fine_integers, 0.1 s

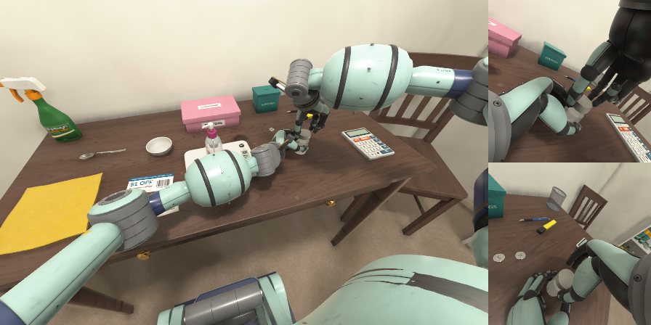R 534 -351 84, 0 0 -100, 29 -96 0, 56, tips 15 11 124, 24 82 126, 6 82 125, -10 40 66. L 534 -345 37, 0 -91 -42, -100 -1 0, 35, tips 17 -19 125, 25 -69 126, 7 -70 125, -10 -43 56. Camera 124 -23 449, 66 -19 -72, -28 -96 0
53403,-35085,8375,31059,4610,-74,5620,1524,1100,12444,2358,8238,12581,584,8204,12511,-1033,3990,6562,53409,-34456,3675,15263,-15152,9737,3532,1736,-1941,12486,2494,-6923,12564,667,-7022,12521,-1009,-4335,5610

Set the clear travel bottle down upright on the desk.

53272,-35331,10387,31016,4882,-86,5664,1529,1111,12446,2352,8231,12584,579,8295,12507,-1035,3989,6573,53435,-34382,3702,15278,-15135,9719,3519,1764,-2030,12445,2492,-6971,12556,704,-7071,12506,-1008,-4342,5612
